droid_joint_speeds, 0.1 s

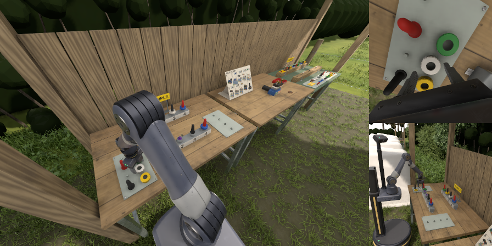R joints -18 42 94 0 44 -23, 471 132 907, 0 -1 -100, 66 -76 0, 68. Torso joints 546. Base. Camera 11 108 1579, 62 -41 -67, -55 -84 0

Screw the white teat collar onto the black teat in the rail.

[0.01, 0.03, -0.02, 0.00, 0.00, 0.17, 0.38, 0.000, 0.000, 0.000, 0.00]
